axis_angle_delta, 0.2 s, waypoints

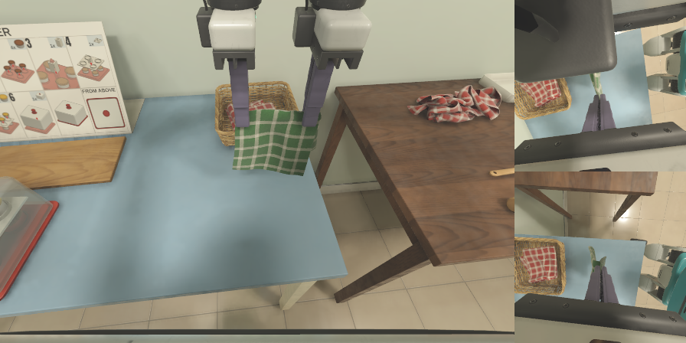R 458 -93 1052, 0 0 -100, -100 -1 0, 3. L 457 26 1052, 0 0 -100, -100 -1 0, 3. Base. Head 0 52. Camera 145 0 1297, 62 0 -79, 0 -100 0

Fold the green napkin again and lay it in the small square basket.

right position: 0.0 0.0 0.0; gripper: 0.0
left position: 0.0 0.0 0.0; rotation: 0.04 -0.16 -0.99 0.1; gripper: 0.0
base: 0.0 0.0 0.0
head: -0.1 0.0
